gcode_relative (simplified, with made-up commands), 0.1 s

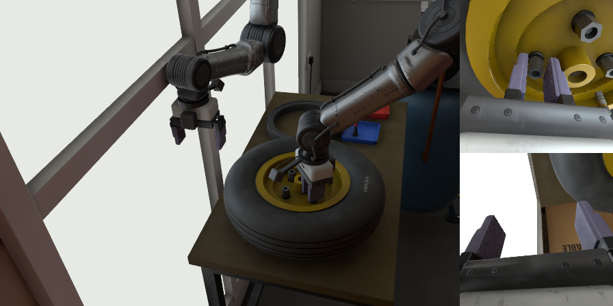R 420 -315 252, 0 0 -100, 0 100 0, 94. L 389 -52 114, 0 0 -100, -81 -58 0, 24. Camera 1198 94 837, -74 -32 -59, -33 94 -10

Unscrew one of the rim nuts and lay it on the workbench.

T2 G91 G1 X0.0 Y0.0 Z0.0 A0.0 B0.0 C-0.4 S0.0
